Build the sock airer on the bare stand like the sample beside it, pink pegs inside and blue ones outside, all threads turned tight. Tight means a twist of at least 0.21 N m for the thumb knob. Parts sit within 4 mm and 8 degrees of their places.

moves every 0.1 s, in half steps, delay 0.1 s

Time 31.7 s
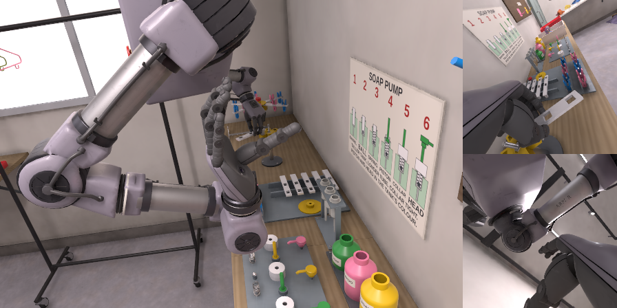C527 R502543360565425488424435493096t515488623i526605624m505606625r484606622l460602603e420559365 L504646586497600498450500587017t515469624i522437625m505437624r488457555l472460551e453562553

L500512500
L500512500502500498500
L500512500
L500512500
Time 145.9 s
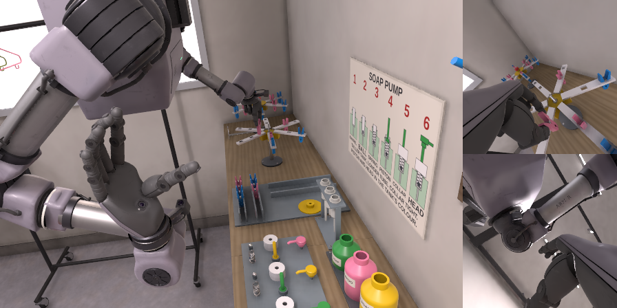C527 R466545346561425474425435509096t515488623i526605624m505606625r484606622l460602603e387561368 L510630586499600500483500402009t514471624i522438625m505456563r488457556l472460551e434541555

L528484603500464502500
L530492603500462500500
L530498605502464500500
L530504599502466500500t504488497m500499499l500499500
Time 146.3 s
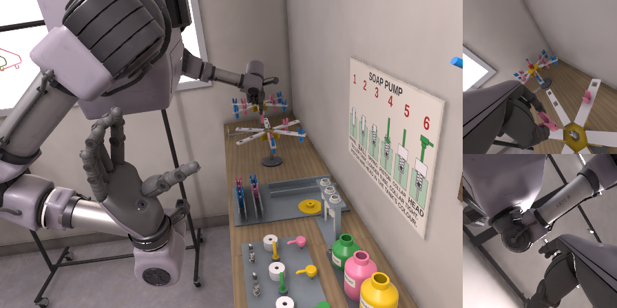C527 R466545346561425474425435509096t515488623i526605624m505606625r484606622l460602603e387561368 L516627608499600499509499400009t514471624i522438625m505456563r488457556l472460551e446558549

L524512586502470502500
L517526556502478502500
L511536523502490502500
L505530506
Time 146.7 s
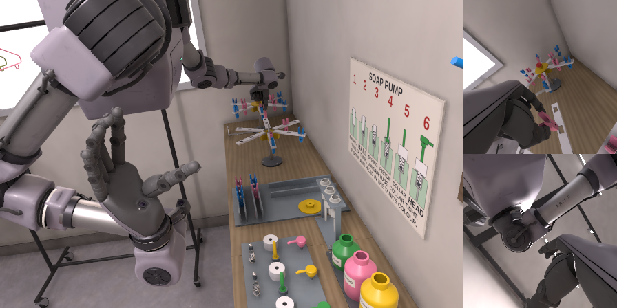C527 R466545346561425474425435509096t515488623i526605624m505606625r484606622l460602603e387561368 L520632621499600498526498403010t516472624i522438626m505455562r488457556l472459551e467566542

L502516500
hold
hold
Lt501488497
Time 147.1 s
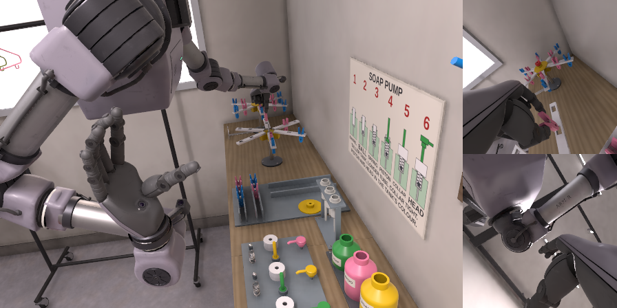C527 R466545346561425474425435509096t515488623i526605624m505606625r484606622l460602603e387561368 L520633621499600499525499403010t516472624i522438626m505455562r488457556l472459551e469567541

hold
hold
L500502498
L500506498500502500500
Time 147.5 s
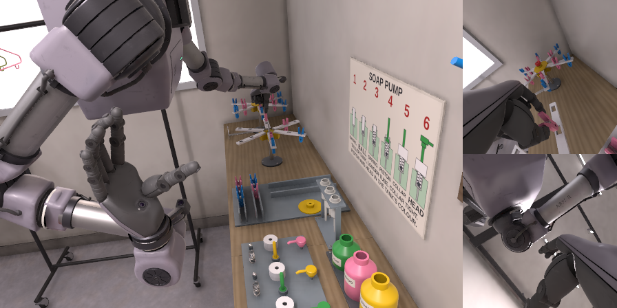C527 R466545346561425474425435509096t515488623i526605624m505606625r484606622l460602603e387561368 L520633621499600499525500403010t515471624i522438625m505455562r488457556l472459551e468567541

L500510496500504500500
L500512498
L500514498
L500512500
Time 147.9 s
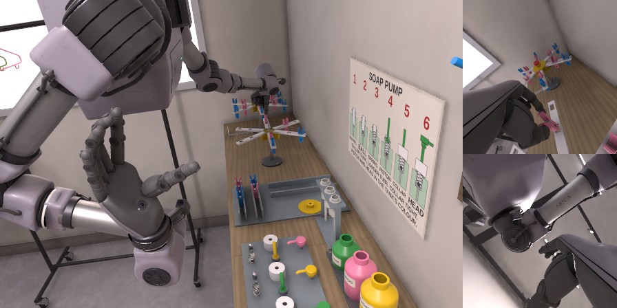C527 R466545346561425474425435509096t515488623i526605624m505606625r484606622l460602603e387561368 L520636621499600499523500403010t515471624i522438625m505455562r488457556l472459551e469568540

L500512500
L500512500
L500512500
L500512500
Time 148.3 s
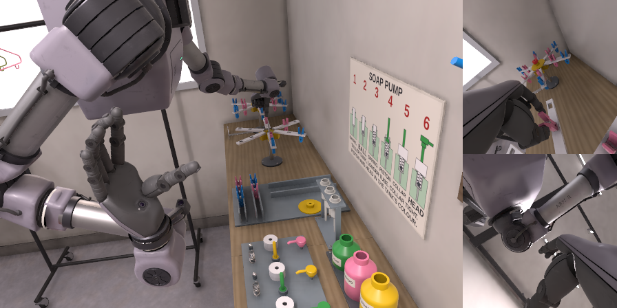C527 R466545346561425474425435509096t515488623i526605624m505606625r484606622l460602603e387561368 L520638620499600499523500403010t515471624i522438625m505455562r488457556l472459551e471569539

L500512500
L500512500
L500512500
L500512500
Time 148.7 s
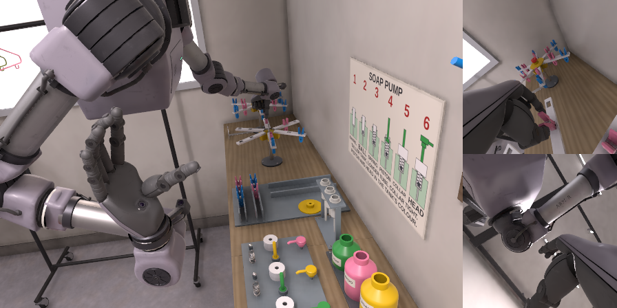C527 R466545346561425474425435509096t515488623i526605624m505606625r484606622l460602603e387561368 L520641620499600499523499403010t515471624i522438625m505455562r488457556l472459551e473569537

L500512500
L500512500
L500512500
L500512500
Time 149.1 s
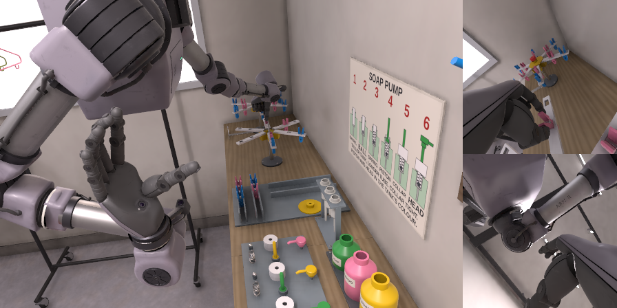C527 R466545346561425474425435509096t515488623i526605624m505606625r484606622l460602603e387561368 L520643621499600499523499403010t515471624i522438625m505455562r488457556l472459551e476570536

L500512500
L500510500
L500508500
hold
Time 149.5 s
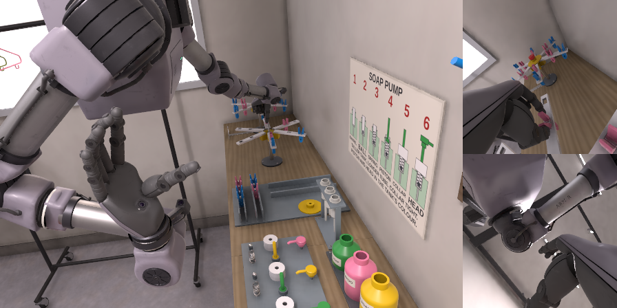C527 R466545346561425474425435509096t515488623i526605624m505606625r484606622l460602603e387561368 L520646620499600499523499403010t515471624i522438625m505455562r488457556l472459551e478570535

hold
hold
L500498500t502492498i499508497
Lt501498500i500502500
Lt500501500i500499500
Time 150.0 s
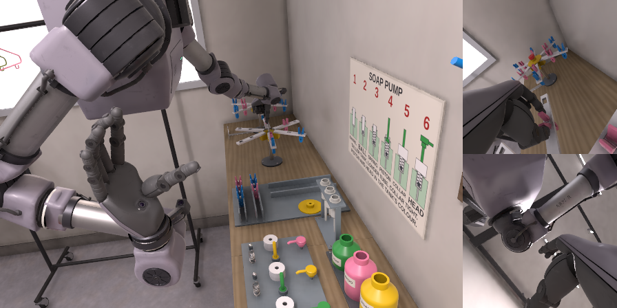C527 R466545346561425474425435509096t515488623i526605624m505606625r484606622l460602603e387561368 L520645620499600499523500403011t515472624i522438626m505455562r488457556l472459551e478570535

hold
L500498500t500501500
L500494500t500501500i500499500
L500478500500502500500t500504500i500496500
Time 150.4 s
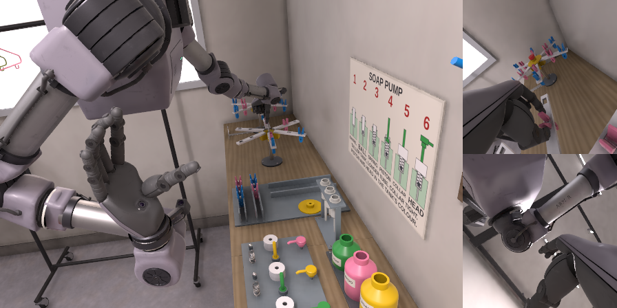C527 R466545346561425474425435509096t515488623i526605624m505606625r484606622l460602603e387561368 L520645620499600499523500403013t515474624i522436626m505455562r488457556l472459551e477570536

L500464498500506498500t500508500i501491500m500501504r500501504l500502503
L495462489500524498500t500510500i501489500m500502507r500502506l501502505
L491470473500546500500i501491500m500502507r500503507l501502506
L485480461500564500500t500503500m500501507r500501505
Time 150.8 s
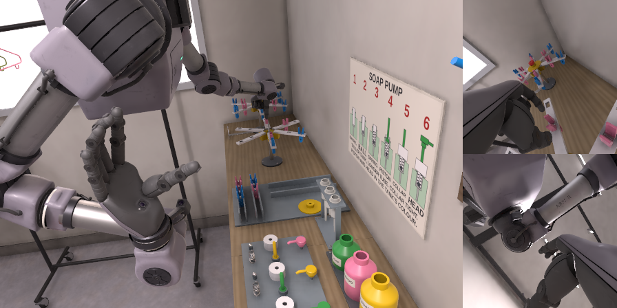C527 R466545346561425474425435509096t515488623i526605624m505606625r484606622l460602603e387561368 L519638618499600500507500400027t515483624i523425626m505457569r489460561l473462556e460568541

L487488457498570500500m500500505r500500504l500501503
L487492457498574500500r500500503
L489492457498572498500l500500502
L487492459498570498500m500500501l500500501
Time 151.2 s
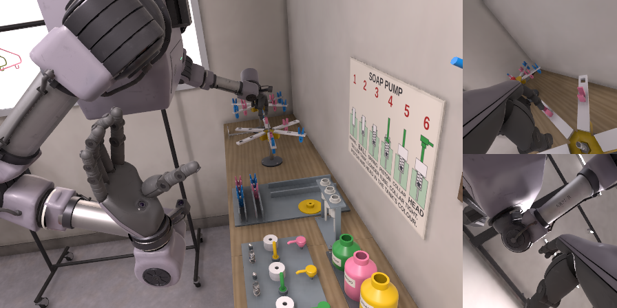C527 R466545346561425474425435509096t515488623i526605624m505606625r484606622l460602603e387561368 L516636609499600501458500409028t515484624i523424626m505457573r489460566l473462559e440555550

L490494463498564498500
L493496471498550498500
L494496479498536498500
L497496490498520500500
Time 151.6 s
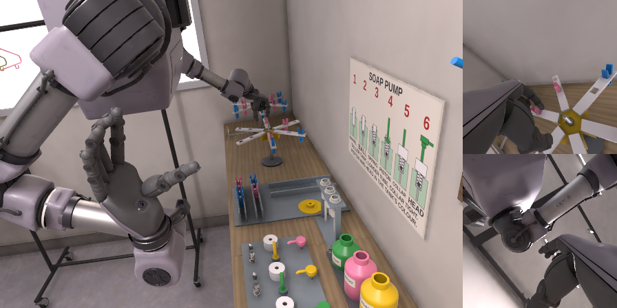C527 R466545346561425474425435509096t515488623i526605624m505606625r484606622l460602603e387561368 L515635603500600500428500431028t515484624i523424626m505457574r489460566l473462559e435542555

hold
hold
hold
hold
hold
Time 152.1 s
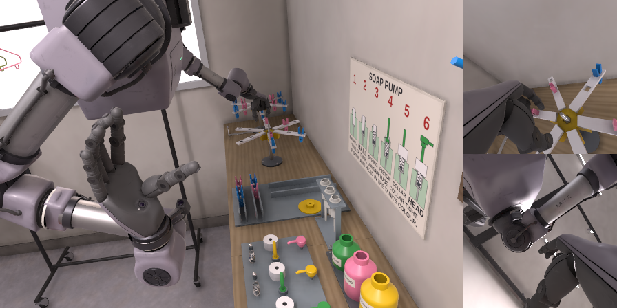C527 R466545346561425474425435509096t515488623i526605624m505606625r484606622l460602603e387561368 L515634603500600500425500433028t515484624i523424626m505457574r489460566l473462559e435541556

hold
L500500502
hold
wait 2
R500498500 L500498500
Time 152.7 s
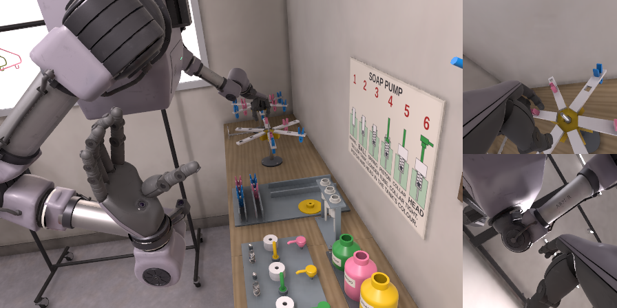C527 R466545346561425474425435509096t515488623i526605624m505606625r484606622l460602603e387561368 L515634603500600500425500433028t515484624i523424626m505457574r489460566l473462559e435541556

R500492500e500492500 L500492500e498492500
R500488500e500488500 L500488500e498488498
R500492500 L500490500e498492498
Le498498500
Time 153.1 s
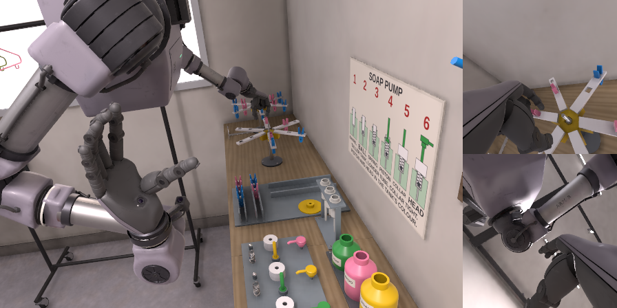C527 R466543346561425474425435509096t515488623i526605624m505606625r484606622l460602603e387559368 L515633603500600500425500433028t515484624i523424626m505457574r489460566l473462559e435539556

L500500500
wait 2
B502501503
B506501511
B513502524
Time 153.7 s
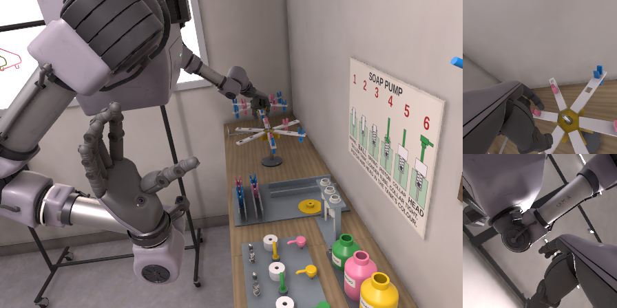C527 R467543346561425474425435509096t515488623i526605624m505606625r484606622l460602603e389559367 L514633603499600500426499433028t515484624i523424626m505457574r489460566l473462559e435539556

B520504539
B526505552
B531507562
B536508569
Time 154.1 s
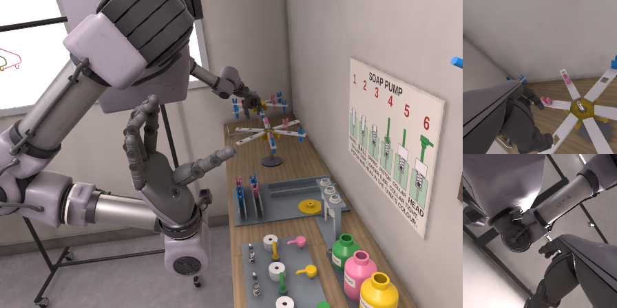C527 R484543351564425482424435500096t515488623i526605624m505606625r484606622l460602603e407559363 L500632613500600500434500425028t515483624i523424626m505457574r489460566l473462559e426539556

B539509575
B540509579
B539509579
B538508574
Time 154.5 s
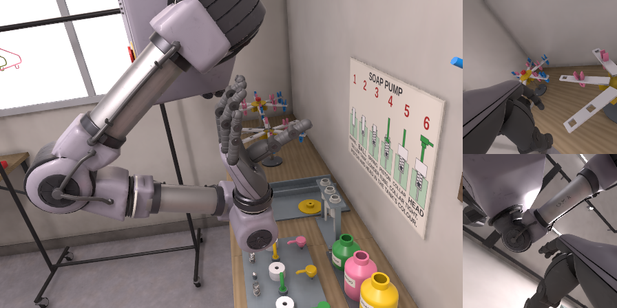C527 R514543366566425496426435483096t515488623i526605624m505606625r484606622l460602603e436559361 L473633625500600500452500412028t515483624i523424626m505457574r489460566l473462559e413539553

B536508570
B531506560
B526505552
B519504539
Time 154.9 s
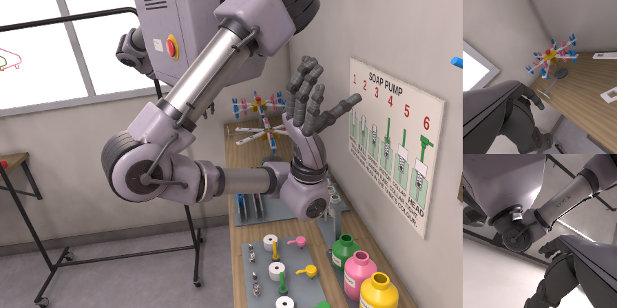C527 R538543385566425509430435469096t515488623i526605624m505606625r484606622l460602603e460559364 L447632630500600500470500405028t515483624i523424626m505457574r489460566l473462559e402539549

B513503526
B506501511
hold
hold
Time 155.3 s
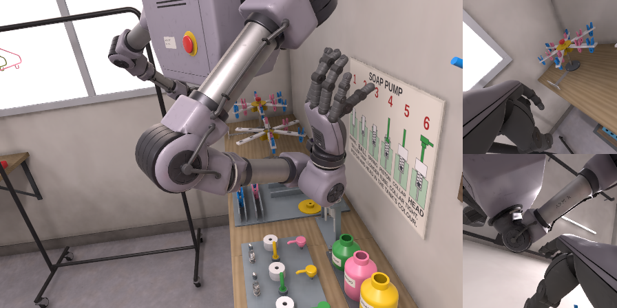C527 R544543392565425513433435465096t515488623i526605624m505606625r484606622l460602603e467559365 L438632631500600500476500403028t515483624i523424626m505457574r489460566l473462559e400539547

hold
hold
hold
L515500486500506500500
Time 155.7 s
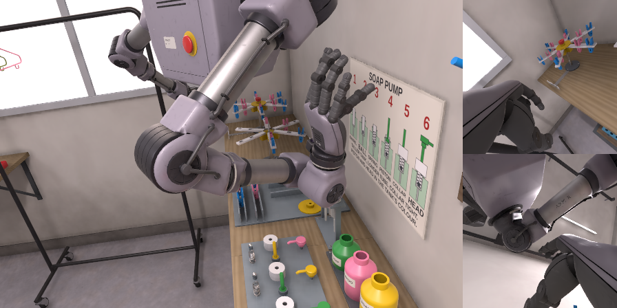C527 R544543392565425513433435465096t515488623i526605624m505606625r484606622l460602603e466559365 L439633631500600500476500403028t515483624i523424626m505457574r489460566l473462559e400539547

L531500468500512500500
L548500446500518500500
L559500433500522500500
L572500423500526500500
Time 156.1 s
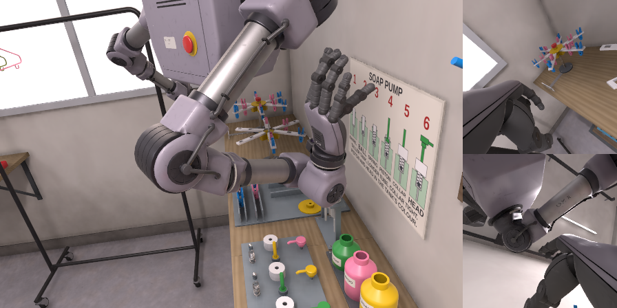C527 R544543392565425513433435465096t515488623i526605624m505606625r484606622l460602603e466559365 L446632623499600500467500406028t515483624i523424626m505457574r489460566l473462559e398535547

L575500419498528498500
L575502417498530498500
L575500419500530500500
L577500419500528498500
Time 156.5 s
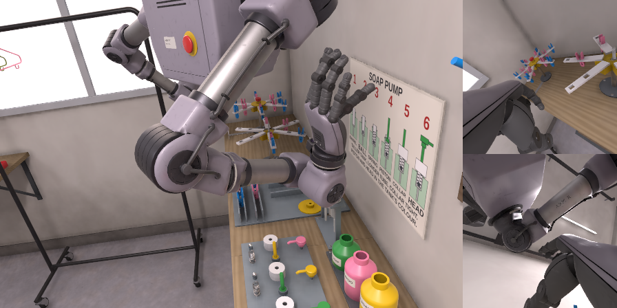C527 R544543392565425513433435465096t515488623i526605624m505606625r484606622l460602603e466559365 L461633606499600500448500414028t515483624i523424626m505457574r489460566l473462559e396537544

L575500419498528498500
L575500417498530500500
L573502417500530500500
L564506412500530500500
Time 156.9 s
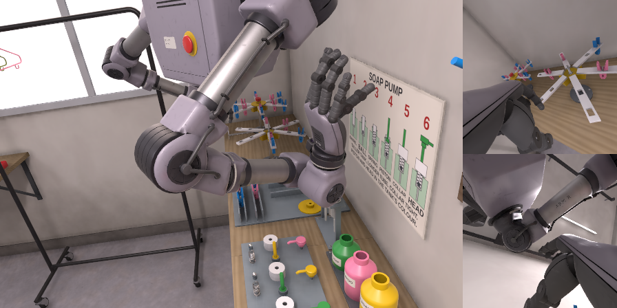C527 R544543392565425513433435465096t515488623i526605624m505606625r484606622l460602603e466559365 L477633589499600500432500427028t515483624i523424626m505457574r489460566l473462559e396552532

L556516405500530500500
L542536407500530500500
L532554412500530498500
L526564414498530500500
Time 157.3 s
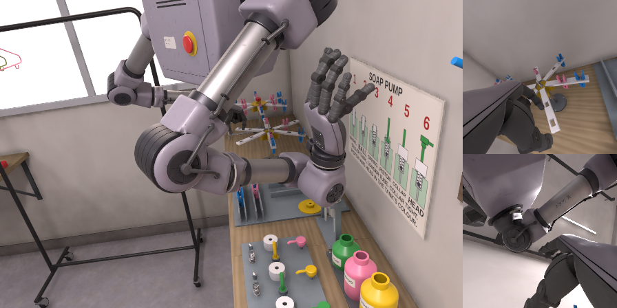C527 R544543392565425513433435465096t515488623i526605624m505606625r484606622l460602603e466559365 L488638570500600500418500442028t515483624i523423626m505457574r489460566l473462559e401570512

L526566414500530500500
L528566412500530500500
L526566414500528500500
L521566423500526500500
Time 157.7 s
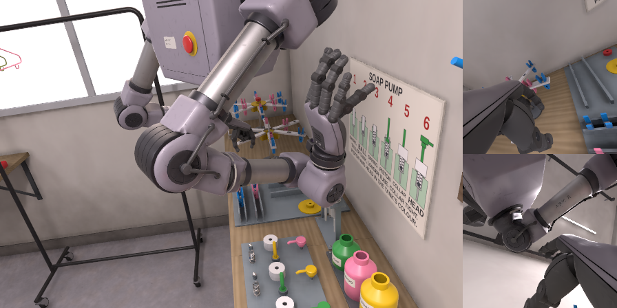C527 R544543392565425513433435465096t515488623i526605624m505606625r484606622l460602603e466559365 L494653550500600500407500463028t515483624i523423626m505457574r489460566l473462559e412581492

L520564433500524500500
L513556456498516500500
L506548481
L498530498
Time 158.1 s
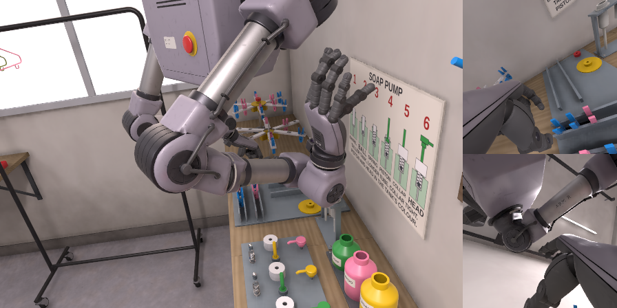C527 R544543391565425513433435465096t515488623i526605624m505606625r484606622l460602603e466559365 L497664540500600500403500474028t515483624i523423626m505457574r489460566l473462559e420585484

L498512502
hold
hold
L500500500
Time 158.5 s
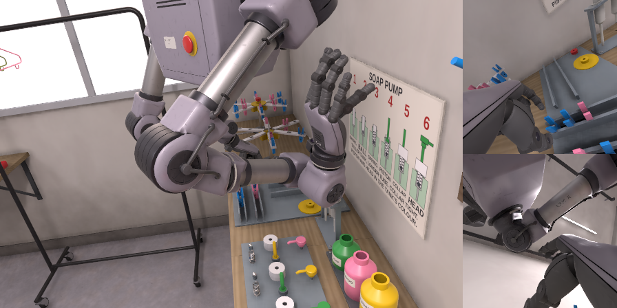C527 R544543392565425513433435465096t515488623i526605624m505606625r484606622l460602603e466559365 L497667540500600500403500474028t515483624i523423626m505457574r489460566l473462559e420586484

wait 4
L500500498
hold
hold
hold
L500518500t500498500i500502500
L502534500t500495500i499506500
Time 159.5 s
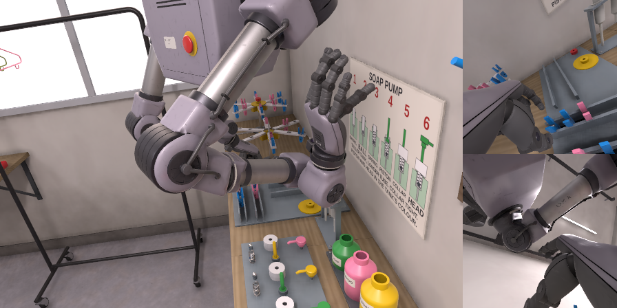C527 R544543392565425513433435465096t515488623i526605624m505606625r484606622l460602603e466559365 L497667540500600500403500474028t515483624i523424626m505457574r489460566l473462559e421586484

L502534500t500492500i499509500
L502522500t500490500i499510500
L500510500t500490500i499511500
Lt500491500i499506500
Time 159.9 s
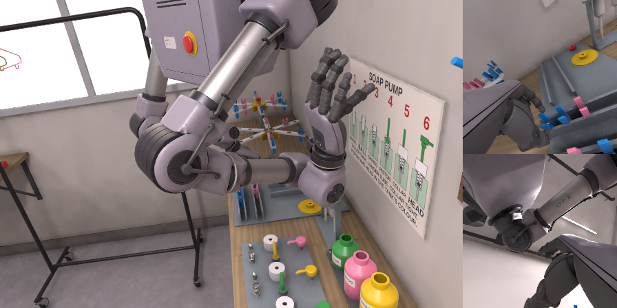C527 R544543392565425513433435465096t515488623i526605624m505606625r484606622l460602603e466559365 L497673540500600500403500474014t515474624i522434626m505457574r489460566l473462559e423587484

Lt500497500i499505499
Lt501498499i500505498
Lt501493498i499510497m500500497r500500498l500500498
Lt502488496i499513495r500500497
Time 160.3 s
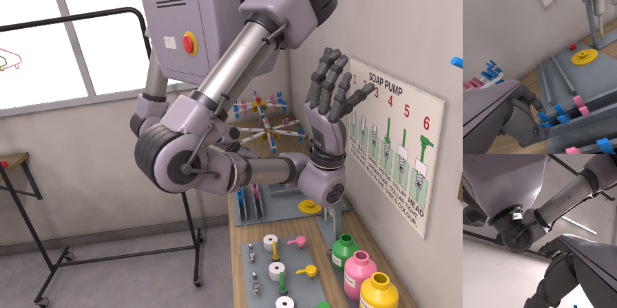C527 R544543392565425513433435465096t515488623i526605624m505606625r484606622l460602603e466559365 L497673540500600500403500474010t514473624i522438626m505457574r489460566l473462559e423587484

Li499512496m500500497l500500497
Lt502487497i499513496m500500497r500500497
Lm500500497r500500497l500500498
Lm500500497l500500498
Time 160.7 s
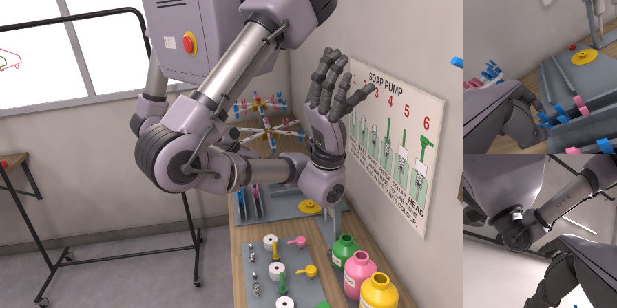C527 R544543392565425513433435465096t515488623i526605624m505606625r484606622l460602603e466559365 L497673540500600500403500474009t514472624i522439626m505457570r489460562l473462556e423587484

L500498500m500500497r500500497l500500498
L500482500
L498464500m500500497r500499497l500499498
L498450500
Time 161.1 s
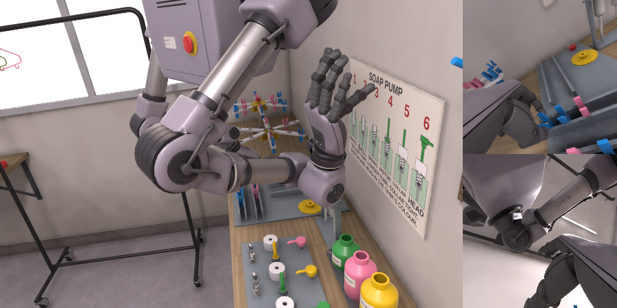C527 R544543392565425513433435465096t515488623i526605624m505606625r484606622l460602603e466559365 L497671540500600500403500474009t514472624i522439626m505457566r489460559l473462554e422586484

L500440502500498500500
L503426510500494500500t503487497m500499498r500499499l500499498
L506418521500488500500
L511424543500478500500
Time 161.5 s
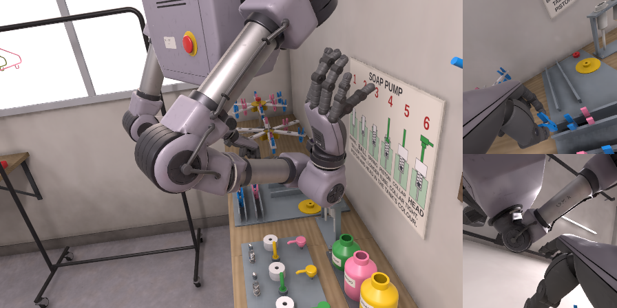C527 R544543392565425513433435465096t515488623i526605624m505606625r484606622l460602603e466559365 L497657541500600500404500471009t514471624i522439626m505456564r488459557l473461552e416584485

L515436561500468500500m500499499r500499499l500499499
L518442570500462500500
L518444570500462500500
L518442572502460500500
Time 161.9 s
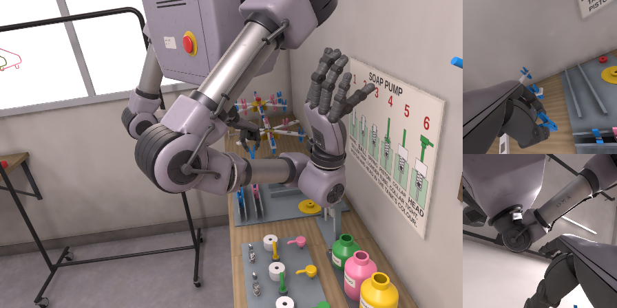C527 R544543392565425513433435465096t515488623i526605624m505606625r484606622l460602603e466559365 L500644553500600499413500450010t514471624i522438626m505455563r488458556l472460551e417585493

L518442572502460502500
L518442570500462500500
L518444570500462500500
L518450572500462502500
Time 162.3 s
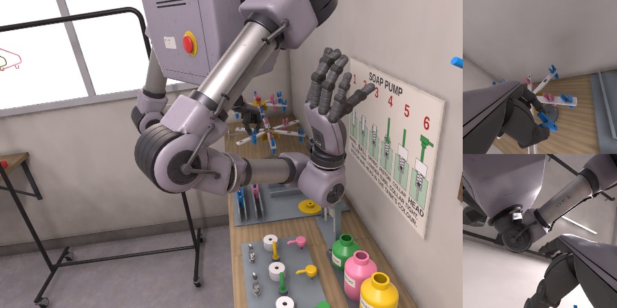C527 R544543392565425513433435465096t515488623i526605624m505606625r484606622l460602603e466559365 L504632568500600500430500428010t514471624i522438626m505455563r488457556l472460551e423587503

L520458572500462502500
L521474578500462500500
L520488586502462500500
L522498590502462500500
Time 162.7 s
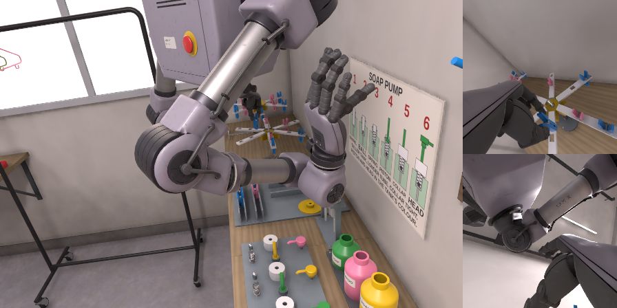C527 R544543392565425513433435465096t515488623i526605624m505606625r484606622l460602603e466559365 L508624584500600499453499412010t514471624i522438626m505455563r488457556l472460551e435589514

L522500590500462502500
L522500588500462502500
L524500590500462502500
L524502588502462500500
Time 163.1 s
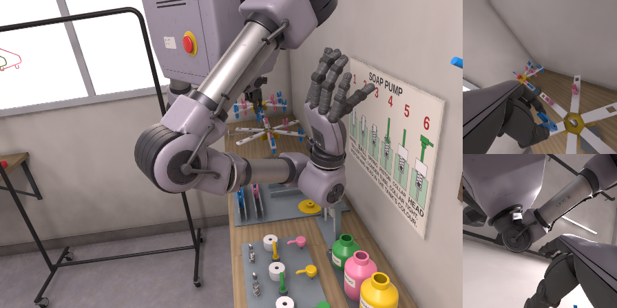C527 R544543392565425513433435465096t515488623i526605624m505606625r484606622l460602603e466559365 L513624603500600499479499402010t514471624i522438626m505455563r488457556l472460551e452589525

L522504588502462500500
L522510588502462500500t504487496
L522514586500462502500
L522522582500462502500
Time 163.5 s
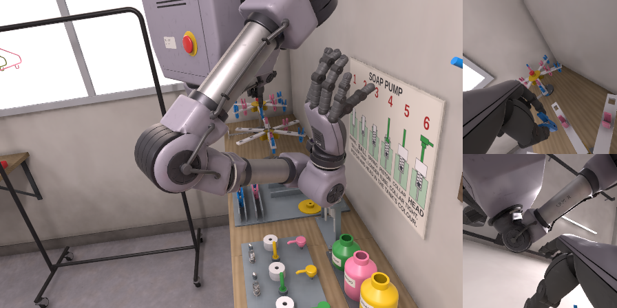C527 R544543392565425513433435465096t515488623i526605624m505606625r484606622l460602603e466559365 L517625622500600499506499400010t515471624i522438626m505455563r488457556l472460551e470583535

L518526572502468502500
L511536547502480500500
L507540523500490500500
L502532504
